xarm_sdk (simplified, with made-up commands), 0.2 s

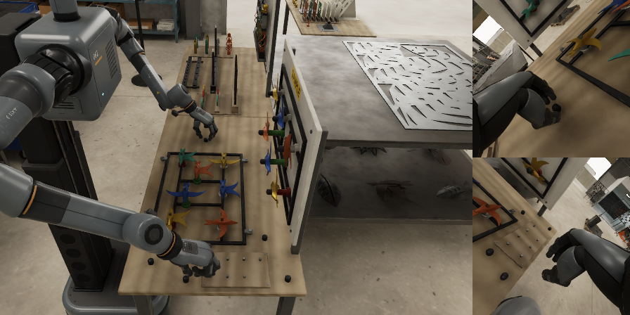R 421 -442 131, 2 0 -100, 99 17 2, 26, tips 16 25 124, 25 68 125, 6 68 124, -13 40 66. L 390 315 28, 5 0 -100, -98 17 -5, 26, tips 16 -26 123, 25 -68 125, 6 -68 124, -13 -40 66. Base. Camera 485 -966 913, 3 79 -62, 100 -1 4
right.set_servo_cartesian([421.0, -441.8, 131.3, 178.8, -0.1, 99.8])
right.set_gripper_position(233)
right.move_thumb(16.4, 25.1, 123.5)
right.move_index(25.4, 67.9, 124.7)
right.move_middle(5.6, 68.0, 124.4)
right.move_ring(-13.1, 40.1, 66.2)
left.set_servo_cartesian([390.2, 314.8, 27.7, -177.1, 0.5, -99.7])
left.set_gripper_position(229)
left.move_thumb(16.4, -25.8, 123.3)
left.move_index(25.5, -68.3, 124.6)
left.move_middle(5.6, -68.1, 124.3)
left.move_ring(-13.1, -40.2, 66.5)
base.move(0.0, 0.0, 0.0)

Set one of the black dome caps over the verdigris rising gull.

right.set_servo_cartesian([420.8, -441.9, 131.3, 178.8, -0.1, 99.8])
right.set_gripper_position(236)
right.move_thumb(16.3, 25.3, 123.5)
right.move_index(25.8, 67.4, 124.7)
right.move_ring(-13.3, 39.9, 66.0)
left.set_servo_cartesian([390.2, 314.9, 19.8, -177.1, 0.6, -99.7])
left.set_gripper_position(227)
left.move_thumb(16.8, -25.9, 123.3)
left.move_index(25.4, -66.7, 124.6)
left.move_middle(5.6, -67.1, 124.3)
left.move_ring(-13.6, -40.2, 66.4)
